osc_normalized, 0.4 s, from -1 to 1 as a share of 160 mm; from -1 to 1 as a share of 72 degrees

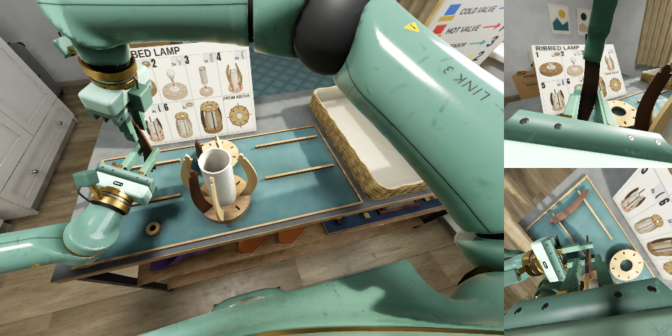R 504 154 243, 10 22 -97, 91 -41 0, 25. L 509 161 171, 91 -42 1, -41 -88 -26, 25. Base. Camera 161 -16 523, 56 -13 -82, -23 -97 0

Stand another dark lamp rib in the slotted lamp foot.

[0.000, 0.000, 0.000, 0.000, 0.000, 0.000, 1.00, 0.000, 0.000, 0.000, 0.000, 0.000, 0.000, 0.71, 0.000, 0.000, 0.000]
